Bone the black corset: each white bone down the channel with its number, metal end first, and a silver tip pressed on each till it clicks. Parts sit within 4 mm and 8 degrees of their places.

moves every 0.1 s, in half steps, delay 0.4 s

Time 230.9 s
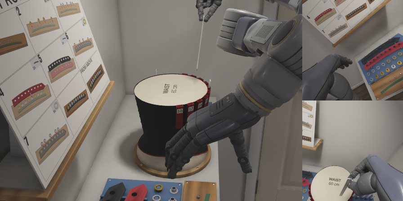C528 R540565502472592473410484540000t516538624i518551625m506545563r490542556l478541551e606557571 L523590363500600500599500486096t515512623i521394624m504394625r487393622l472396602e549555429

hold
hold
hold
R500500497
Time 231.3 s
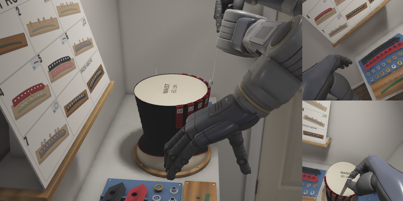C528 R549570488469591474411482542000t516538624i518551625m506545563r490542556l478541551e591557563 L523590363500600500599500486096t515512623i521394624m504394625r487393622l472396602e549555429

hold
R503500500
R503504503501504502500
R500512503503508503500
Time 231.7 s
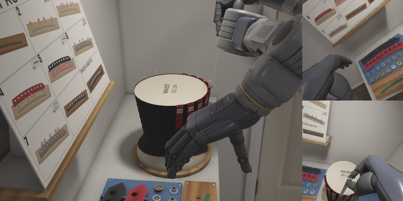C528 R549572489470591473411483542000t516538624i518551625m506545563r490542556l478541551e591557564 L523590363500600500599500486096t515512623i521394624m504394625r487393622l472396602e549555429

R498518501t503512496
R497526503501504502500e507506505
R497540503e519502513
R496552501e523500515
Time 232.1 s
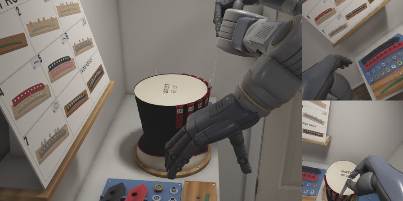C528 R549573489469591474411483543000t516538624i518551625m506545563r490542556l478541551e591557564 L523590363500600500599500486096t515512623i521394624m504394625r487393622l472396602e549555429

R494568502e517518512
R493582504e513538513
R490590503e508548506
R488592502e507558505 Le500502500
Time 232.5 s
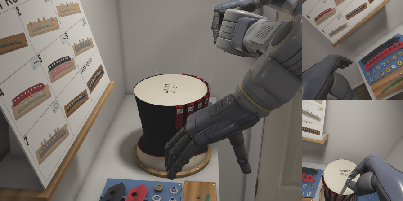C528 R547579489467591476413481546000t516539624i518551626m506545563r490542556l478541551e593557565 L523590363500600500599500486096t515512623i521394624m504394625r487393622l472396602e549555429

R491584502e506564501
R494572502e508552501
R496554501e507536499
R497536500t502507498i500493498e504522499
